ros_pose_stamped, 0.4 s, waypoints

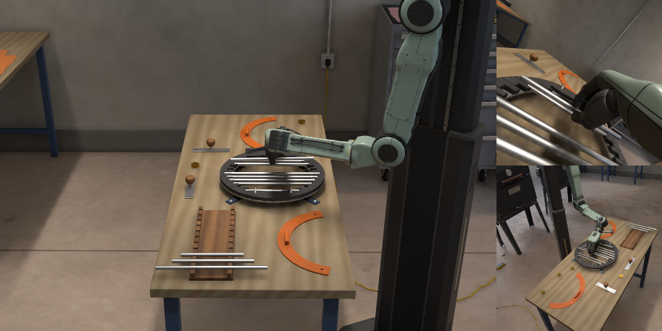R 23 -516 72, -33 -25 -91, -73 -54 42, 6, tips 19 44 148, 31 69 150, 7 70 149, -13 52 68. Base. Camera 1795 726 1140, -71 -54 -45, -60 80 0
pose: {position: {x: 0.0229, y: -0.5158, z: 0.0718}, orientation: {x: 0.871, y: -0.443, z: -0.095, w: 0.191}}
gripper: {position: 0.0061}
thumb: {thumb_x: 0.0193, thumb_y: 0.0440, thumb_z: 0.1484}
index: {index_x: 0.0307, index_y: 0.0688, index_z: 0.1500}
middle: {middle_x: 0.0073, middle_y: 0.0697, middle_z: 0.1492}
ring: {ring_x: -0.0135, ring_y: 0.0520, ring_z: 0.0676}
base: {forward: 0.0000, left: 0.0000, turn_left: 0.000}

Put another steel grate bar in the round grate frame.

pose: {position: {x: 0.0236, y: -0.5160, z: 0.0690}, orientation: {x: 0.871, y: -0.442, z: -0.094, w: 0.193}}
gripper: {position: 0.0000}
thumb: {thumb_x: 0.0226, thumb_y: 0.0690, thumb_z: 0.1387}
index: {index_x: 0.0287, index_y: 0.0556, index_z: 0.1453}
middle: {middle_x: 0.0069, middle_y: 0.0592, middle_z: 0.1445}
ring: {ring_x: -0.0135, ring_y: 0.0521, ring_z: 0.0676}
base: {forward: 0.0002, left: 0.0000, turn_left: 0.000}
